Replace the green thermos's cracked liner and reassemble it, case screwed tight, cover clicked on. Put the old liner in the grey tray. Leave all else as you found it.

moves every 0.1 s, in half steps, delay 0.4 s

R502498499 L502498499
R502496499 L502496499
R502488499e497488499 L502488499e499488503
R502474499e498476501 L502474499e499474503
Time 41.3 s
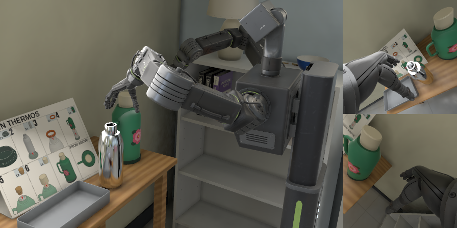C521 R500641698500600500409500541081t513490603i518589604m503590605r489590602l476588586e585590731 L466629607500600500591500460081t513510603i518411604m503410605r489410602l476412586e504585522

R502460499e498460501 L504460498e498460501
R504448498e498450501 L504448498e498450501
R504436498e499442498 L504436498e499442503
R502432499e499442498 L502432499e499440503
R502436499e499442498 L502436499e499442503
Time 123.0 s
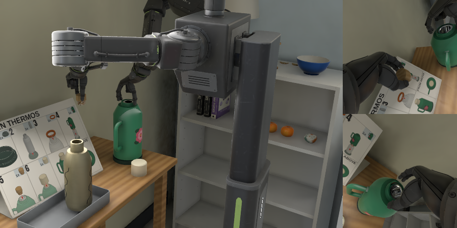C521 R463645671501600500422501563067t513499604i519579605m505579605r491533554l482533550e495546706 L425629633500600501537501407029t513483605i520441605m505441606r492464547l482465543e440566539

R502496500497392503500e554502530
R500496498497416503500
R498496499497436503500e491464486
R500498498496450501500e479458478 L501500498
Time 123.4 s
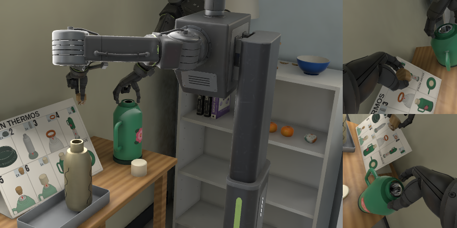C521 R463645671502600501401502484067t513499604i519579605m505579605r492534556l482533550e514556727 L426629634500600500537500407029t513483605i520441605m505441606r492464547l482465543e440566539

R502498500498456500500e476466477
R500496502498458500500e485484487
R498498500500460502500
R500498498499460502500
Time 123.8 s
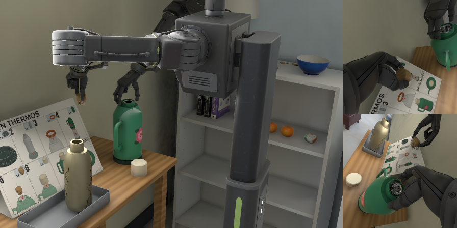C521 R463645671501600501420501439067t513499604i519579605m505579605r492534556l482533550e519554729 L426630634500600500537500407029t513483605i520441605m505441606r492464547l482465543e440566539

R503498495498460500500
R505498497498458500500e530580530
R504498499498444500500
R504498499498424500500
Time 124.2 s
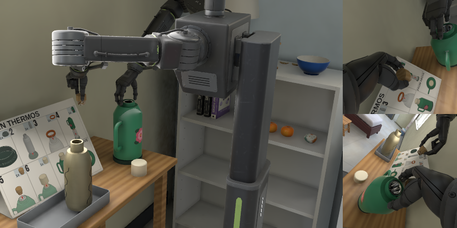C521 R463645671500600501437501422067t513499604i519579605m505579605r492534556l482533550e517551728 L426630633500600500537500407029t513483605i520441605m505441606r492464547l482465543e440566539

R504498499498404500500
R503498497498388500500e445544474
R501498496498380500500
R501498496498374500500e412510447
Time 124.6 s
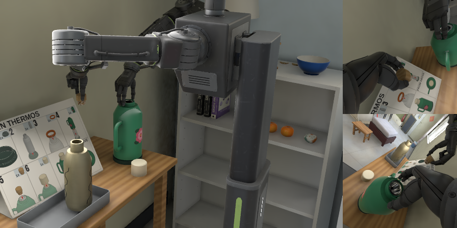C521 R463645671500600501461501408067t513499604i519579605m505579605r492534556l482533550e521563732 L426629634500600500537500407029t513483605i520441605m505441606r492464547l482465543e440566539

R501496496498372500500e405496436
R501498496500372500500t500503501m500499500e401468420
R501500498502372500500t500507501i500496500m500495500e403450410
R502502500502376501500t500506500e406432397
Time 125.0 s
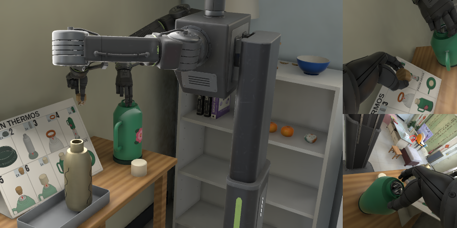C521 R463645671500600500524500403067t513499604i519579605m505579605r492534556l482533550e515572729 L426630634500600500537500407029t513483605i520441605m505441606r492464547l482465543e440566539

R502506501502390501500i500496500m500495500e423432401
R502508501502412501500t500503500i500496500m500495500e441448413
R501508504504442501500t500504500i501496500m500495500e463466439
Rt500504500i501496500m500495500
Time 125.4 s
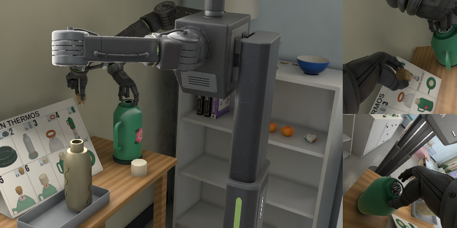C521 R463645670500600499584499445060t513504605i519577605m505576605r492534556l482533550e499569717 L425630634500600500537500407029t513483605i520441605m505441606r492464547l482465543e440566539

R503502503502488500500t500504500i500495500m500495500
R503500503t500499500i500499500m500500499
Rt500511499i499495500m500495499r500500499
Rt502527495i499488499m500488497r500500497l500500498
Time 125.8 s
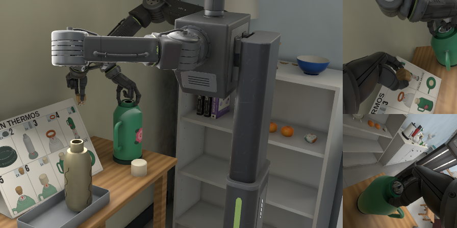C521 R463646670500600499600500490051t513508605i520572605m505570605r492534556l482533550e489559703 L425630633500600500537500407029t513483605i520441605m505441606r492464547l482465543e440566539

Rt503540488i498481497m500480495
Ri498480496m500480494l501500498
R504500501500506502500t504540487i498478496m500478494r500500498l501501498
R502500501500526502500t504540486r500500498
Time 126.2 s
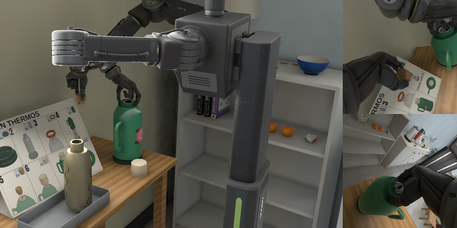C521 R463646670501600500600499493048t513510604i520570605m505569605r492534555l482533550e488558702 L426630633500600500537500407029t513483605i520441605m505441606r492464547l482465543e440566539

R502500501500552500500r500500498l500500498
R502500501500584500500
R502502501500606500500r500500498l500500498e552532574
R504502501500618500500e575546593
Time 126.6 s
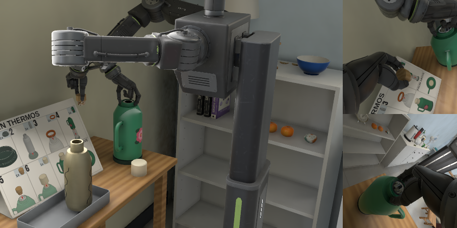C521 R463646670500600500600500491045t512511605i520569605m505568605r492534552l482534547e488558702 L425630633500600500537500407029t513483605i520441605m505441606r492464547l482465543e440566539

R504502501500624500500e588554596
R504502501498626500500t505540486r500501498l500501498e597550590
R502502501498626500500
R504502501498626500500
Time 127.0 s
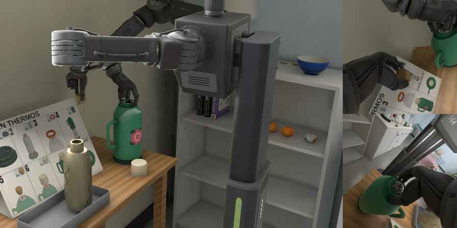C521 R463646670500600501588500453045t512511605i521569605m505568605r492534550l482534545e493560709 L425630633500600500537500407029t513483605i520441605m505441606r492464547l482465543e440566539

R504502499500622500500e577496548
R504502499500614500500e564488534
R504504499498606500500r500501499e549484524
R504504499499596502500e537480516
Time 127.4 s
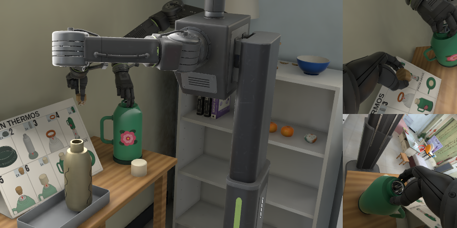C521 R463647671500600501527501404045t512511605i521569605m505568605r492535548l482535543e508568724 L426630633500600500537500407029t513483605i520441605m505441606r492464547l482465543e440567539

R505504497498588500500e532498515
R505504495498586500500e542540521
R505504495500590500500
R503504497500598502500
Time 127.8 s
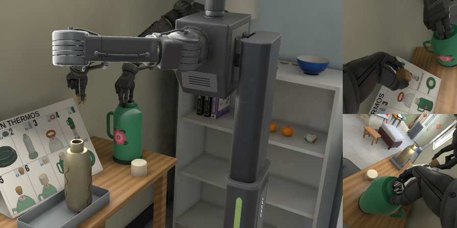C521 R463647671501600501461501408045t513511605i521569605m505568605r492535547l482535543e519565731 L426630633500600500537500407029t513483605i520441605m505441606r492464547l482465543e440566539

R502504500500604502500
R500504498500612502500
R500504498502618501500e458558479
R500504498502612501500
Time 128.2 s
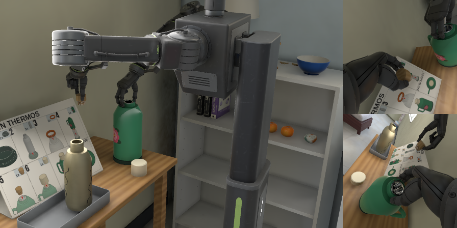C521 R464647671502600500421501438045t511511605i520569605m505568605r492536547l482535543e526569734 L425630634500600500537500407029t513483605i520441605m505441606r492464547l482465543e440566539

R499504496502598501500t506540485e421518463
R500504492500586500500e390446452
R500504492500586498500e354370419 Le500500502
R500504498501592498500e344338385
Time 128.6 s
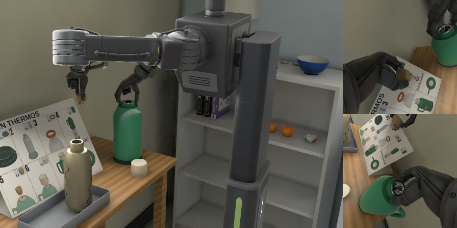C521 R464647671501600500400501498045t512511605i521569605m505568605r492536547l482535543e527582734 L426629634500600500537500407029t513483605i520441605m505441606r492464547l482465543e440566539

R499506506506594499500e365356369
R498506509508588498500m500481495e400398380
R500506508504578499500e432438401
R499508506502568500500e454464425
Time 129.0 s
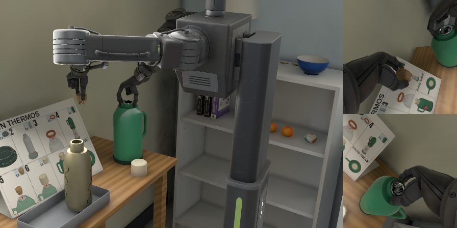C521 R464647670500600498410501543045t512511604i520568605m505568605r492536547l482535543e511576727 L426629634500600499537500407029t513483605i520441605m505441606r492464547l482465543e440566540

R501508506502560500500e466480440
R501508506501554498500e475490454
R501510504501550498500e478492460
R500510502501546498500e481490461
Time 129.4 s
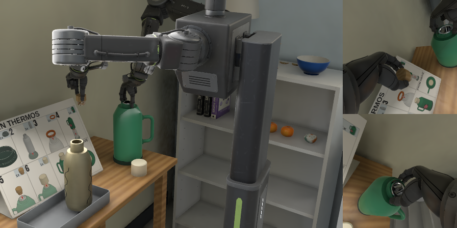C521 R464647670500600499446500584045t513509604i520567605m505566605r492536547l482535543e493556707 L426630633500600500537500407029t513483605i520441605m505441606r492464547l482465543e440565540

R501510504502542500500e480492457
R501510504502536500500e484494467
R501510506500526500500e489500478
hold
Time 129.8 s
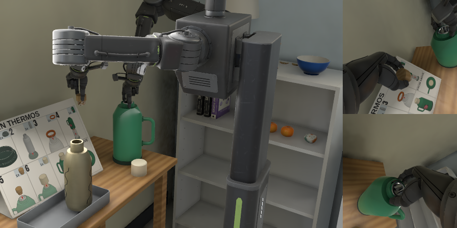C521 R463647670500600499475500597045t513509604i520567605m505566605r492536547l482535543e488552699 L426630633500600500537500407029t513483605i520441605m505441606r492464547l482465543e440566540

Lt500484496m501508497
Rt508542486i497482496m500483495
hold
hold
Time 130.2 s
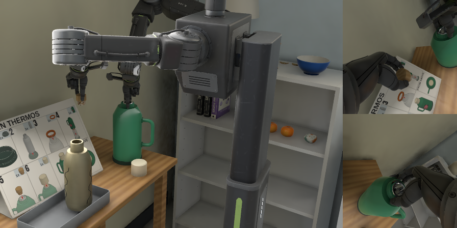C521 R463647670500600500494500600045t511509604i521567605m505566605r492536547l482535543e486550694 L426629633500600500537500407029t513483605i520441605m505441606r492464547l482465543e440565540

hold
Re494494481
Rt509543486e491480463
R503510505501506498500e490478459
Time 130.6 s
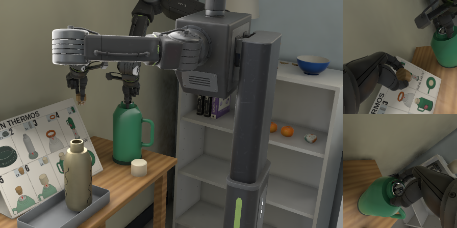C521 R463647670499600500495500600045t511509604i520566605m505566605r492536547l482535543e486550693 L426629633500600500537500407029t512483604i520441605m506441606r492464547l482465543e440565540

R503510505501516498500e491492471
R503512505500524498500e489492462
R501512506500528500500e488474431 Lt502484496i498507499
R501512506500526500500e488472423
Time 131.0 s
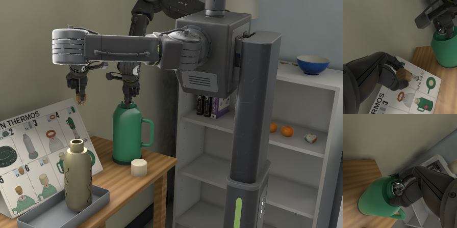C521 R463647670500600500495500600045t512509604i520566605m505566605r492536547l482535543e485548691 L426629633500600500537500407029t512483604i520441605m506441606r492464547l482465543e440565540

Rt502543486i498482497m500482495e491486443
hold
hold
hold
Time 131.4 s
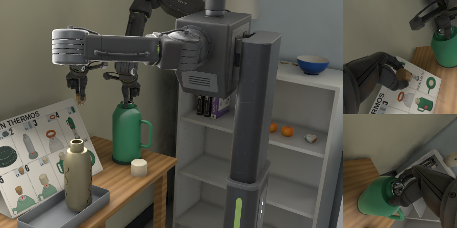C521 R463648670500600500508500600045t514508604i520567605m505565604r492536547l482535543e484544684 L426630633500600500537500407029t513483604i520441605m506441606r492464547l482465543e440565540

hold
hold
R503510503500510498500
R503510503500520498500e494514499
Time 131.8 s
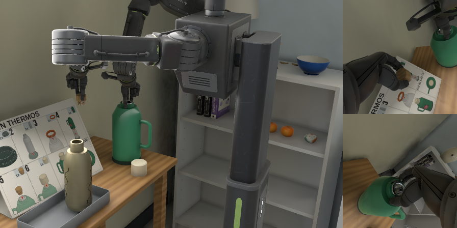C521 R463648670500600500513500599045t513509604i520567605m505566605r492536547l482535543e484540677 L426630633500600500537500407029t513483604i519440606m506441606r492464547l482465543e439565540

R500510502499524496500e493516497
R502510501499518496500
R502510501498510499500
Rt510542486m500480493
hold
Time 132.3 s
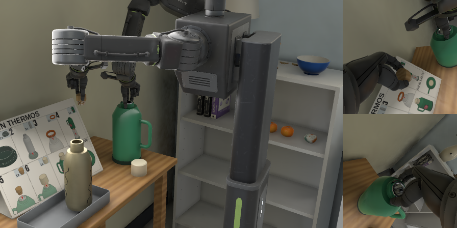C521 R463647670500600500518500598045t511509604i521567605m505566605r492536547l482535543e484541677 L426629633500600500537500407029t513483604i519440606m506441606r492464547l482465543e440565540

hold
Rt505522497i498491499m499489498
Rt499500500i499500500m499500500
R504508501t500499500i500501500m500501500
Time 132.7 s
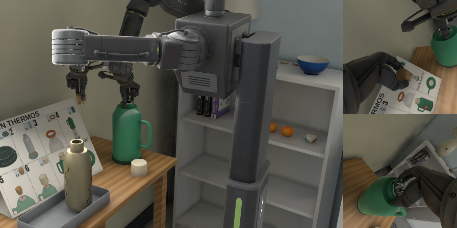C521 R463647671501600500526500597045t508510604i521566605m505567605r492536547l482535543e484541677 L426629633500600500537500407029t513483604i519440606m506441606r492464547l482465543e440565540

R504504501498498499500t500499500i500502500m500502500e498508509
R504502501500494498500t501499500i500503501m500502501e499508515
R504498501500490500500t500498500i500504501m500503501e501508520
R504496499498476500500t502493499i500510500m500509500r500500502l500500502e505510532
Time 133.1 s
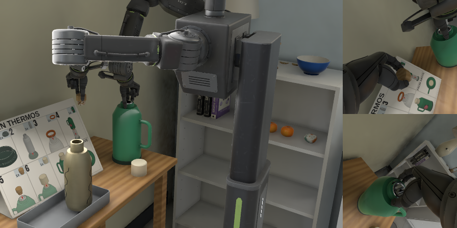C521 R463648671501600500526500597047t508508604i521567605m505568605r492536547l482535543e484542677 L426629633500600500537500407029t513483604i519440606m506441606r492464547l482465543e440565540

R502494500498462500500t505504501i499501500m501498500r500498509l501498507e507510539
R502492500498442500500i499500500e511510547
R500494500498428500500t503505501i499500500m500495500l500499505e513506548
R501498498498428500500t501498500m500495500e514514550
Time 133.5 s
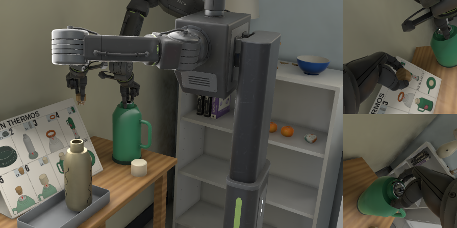C521 R463647671501600500522500597052t508505604i521570606m505570605r492536547l482535543e484542679 L425630633500600500537500407029t513483604i519440606m506441606r492464547l482465543e440565540

R501502498498440500500t499506500i500496500e512514542 Lt500485496i500508498m499509497
R502502500500462502500t501522497i499487499m500489497r500500498l500500498
Rt502536491i499480498m500483495l501500498
Rt502538489i498481497m500480494r500500497l501500498
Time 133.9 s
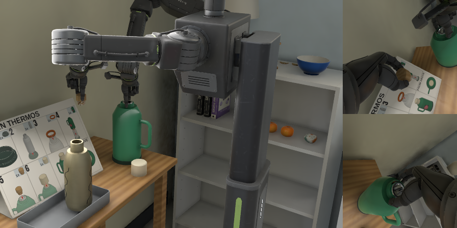C521 R462646671502600500489501599052t513507605i520573605m505569605r492534556l482533550e485543686 L425629633500600500537500407029t513483604i519440606m506441606r492464547l482465543e440565540

R501500498500498500500t501540487i498478496m500477493l501500498
Rt501539487r500500498
R502500500r500500498l500500498
Rr500500498l500500498
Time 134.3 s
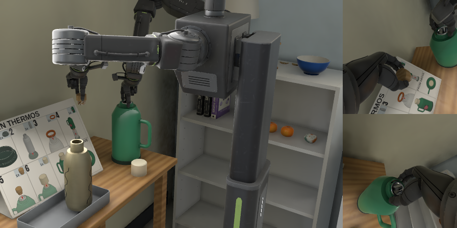C521 R463647670501600500468500595045t515510605i520569605m505568605r492534554l482533548e487544691 L426629633500600500537500407029t513483604i520441605m505441605r492464547l482465543e440566540

hold
R502504500500504500500r500500498l500500498
R502506500500508500500
R502508501500514500500
R502510501500522500500r500501499l500501499
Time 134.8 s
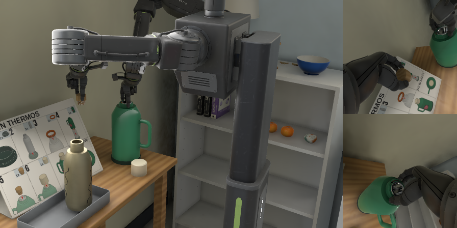C521 R462647670501600500467501594045t514510605i520568605m504567605r492533551l482533545e487544691 L425630633500600500537500407029t513483604i520441605m505441605r492464547l482465543e440566540

R504510501500528500500
R504510501500530500500
R504510501500528500500t507540487i497480496r499501499l500501499
R504510501500526500500
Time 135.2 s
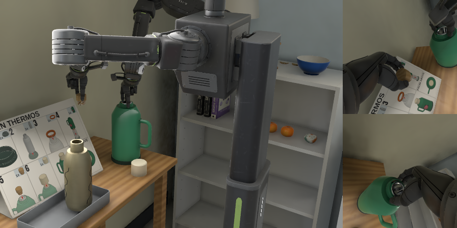C521 R462647670501600500472500596045t512510605i521568605m505567605r492533549l482533544e487545691 L426629633500600500537500407029t513483604i520441605m505441605r492464547l482465543e440565540

hold
R506510501498512499500t513540487r500501499
hold
Rt515540487
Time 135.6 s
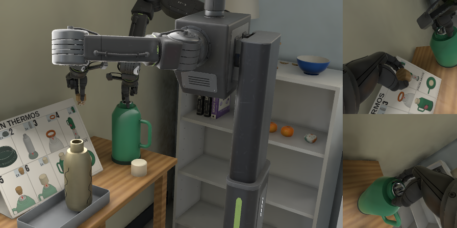C521 R462647670501600500488500599044t507510604i522567605m506567605r492535548l482534543e486547691 L425630633500600500537500407029t513483604i520441605m505441605r492464547l482465543e440566540

hold
Rt516540486r500501500
R504510499500502500500t509524496i497489498m499486497
Rt501502500i500499500m500498500r500499500
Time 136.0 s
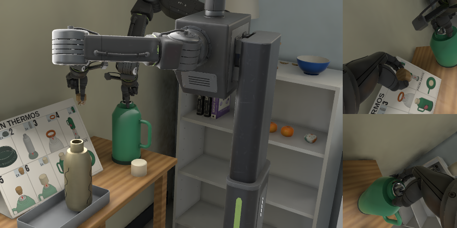C521 R462647670501600500493500600044t506510604i522567605m506568605r492536547l482535542e486548691 L426630633500600500537500407029t513483604i520441605m505441605r492464547l482465543e440566540

Rt500499500i500501500m500501500r500499500
Rt500499500i500501500m500501500
R504496501498500500500t500499500i500502500m500501500
R505472503t500498500i500503500m500502500
R508450517498492500500t503492499i499508500m500507500r500500501l500499502
R513438540500478500500t504490500i498512500m500513500r500499505
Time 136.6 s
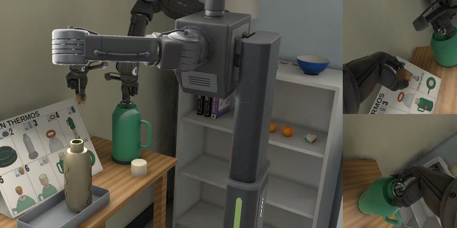C521 R462647670501600500493500600047t506509604i522568605m506569605r492535547l482535542e485548691 L426630633500600500537500407029t513483604i520441605m505441605r492464547l482465543e440566540

R520440569500462500500t505492500i498508500m499509500l500499505e563434559 L512496507
R527444596500446500500t504497501i499503500m499503500l500499503e589432580 L528494522
R533448615498434499500i499499500m500498500r500500502e620444608 L547492544
R537450623498428499500m500498500r500500502l500500501e660484648 L566490565
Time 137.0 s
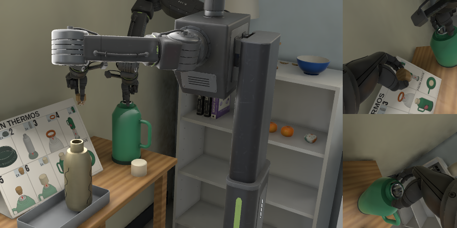C521 R462644671501600500492500600055t507505604i522572605m506573605r492535547l482534543e487545692 L425630633500600500537500407029t513483604i520441605m505441605r492464547l482465543e440566540

R540450626500426500500l501500501e704536672 L580488578
R540452626500426502500t500501500r500500502l501500501e737582662 L587486584
R538454618500432502500l500500501e741604625 L592484585
R532460601500440502500l500500501e709606576 L592484585
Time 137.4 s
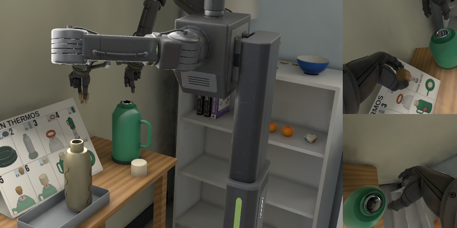C521 R465634685501600499465501594070t512498604i520580605m505581605r492534552l482533547e501534705 L429629636500600500537500407029t513483604i520441605m505441605r492464547l482465543e439565542

R521470573500456502500r500500501l500500501e649588539 L591484581
R512482540502474501500l500500501 L587486580
Rl500500501 L579486574t502484497m500508497
L568488562
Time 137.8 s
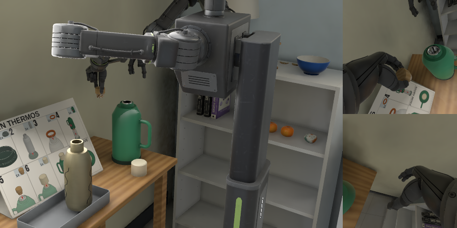C521 R471626706502600499429502570068t512499605i520579605m505580605r492534555l482533548e538543732 L442627650500600499537499407029t513483604i520441605m505441605r492464547l482465543e436565556

L552490545
hold
hold
hold
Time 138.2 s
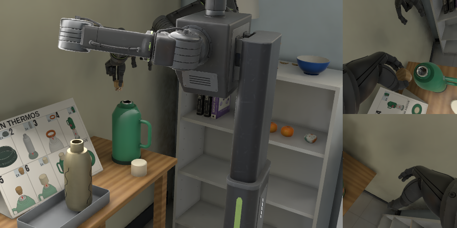C521 R474622716501600499417502555068t512499605i520579605m505580605r492534555l482533549e557554737 L455625663500600499537499407029t513483604i520441605m505441605r492464547l482465543e436564575

hold
L501500498
hold
hold
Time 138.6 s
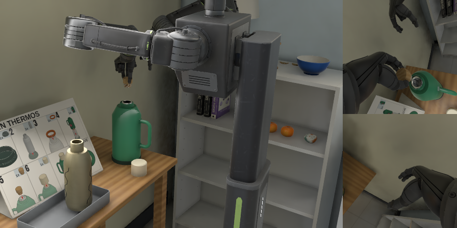C521 R474622716501600500416501555068t512499605i520579605m505580605r492534555l482533550e557554737 L463623671500600499537499407029t514483604i520441605m505442605r492464547l482465543e437565583

hold
R501498496 L501500494
hold
hold
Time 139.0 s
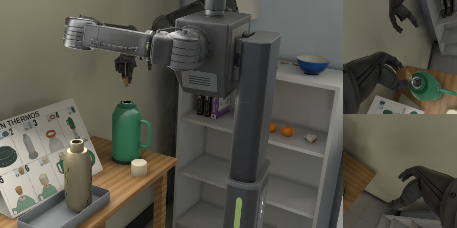C521 R474622716501600500416501555068t512499605i520579605m505580605r492534555l482533550e557554737 L463623671500600500537500407029t514483604i520441605m505442605r492464547l482465543e437565583

hold
Lt500484496
hold
L501500498
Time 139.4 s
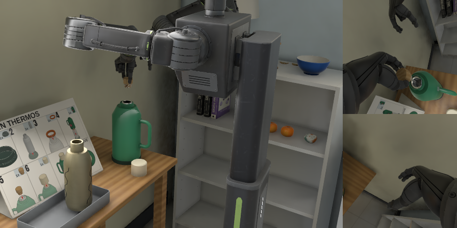C521 R474622716501600500416501555068t512499605i520579605m505580605r492534555l482533550e557554737 L463623671500600500537500407029t514483604i520441605m505442605r492464547l482465543e437565583

L500516498
L498538499
L497556497
L497564497
